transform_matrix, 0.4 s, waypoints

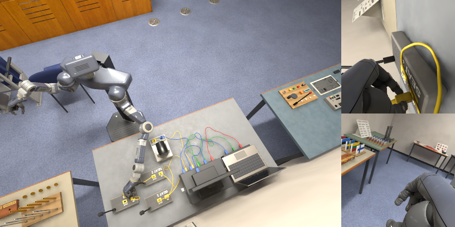R 411 -471 316, 47 -2 -88, 61 -72 34, 15, tips 15 26 125, 15 68 126, 7 43 74, -10 40 66, -22 39 60. L 688 510 63, 67 49 -56, -60 80 0, 3, tips 14 -35 124, 15 -59 126, 6 -45 63, -10 -43 56, -22 -41 51. Base. Camera 582 779 1477, -40 -13 -90, -31 95 0
right matrix: 0.643 0.606 0.469 0.411 0.694 -0.719 -0.023 -0.471 0.323 0.340 -0.883 0.316; gripper: 0.015; thumb: 0.015 0.026 0.125; index: 0.015 0.068 0.126; middle: 0.007 0.043 0.074; ring: -0.010 0.040 0.066; little: -0.022 0.039 0.060
left matrix: -0.447 -0.598 0.665 0.688 -0.335 0.802 0.495 0.510 -0.829 -0.002 -0.559 0.063; gripper: 0.003; thumb: 0.014 -0.035 0.124; index: 0.015 -0.059 0.126; middle: 0.006 -0.045 0.063; ring: -0.010 -0.043 0.056; little: -0.022 -0.041 0.051
base: 0.000 0.000 0.000

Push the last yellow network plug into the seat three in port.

right matrix: 0.645 0.606 0.467 0.411 0.696 -0.718 -0.030 -0.471 0.317 0.344 -0.884 0.316; gripper: 0.016; index: 0.015 0.069 0.125; little: -0.021 0.039 0.059
left matrix: -0.453 -0.599 0.660 0.685 -0.337 0.801 0.495 0.515 -0.825 0.002 -0.565 0.049; gripper: 0.000; thumb: 0.019 -0.065 0.110; index: 0.023 -0.026 0.108; ring: -0.010 -0.042 0.056; little: -0.022 -0.042 0.051
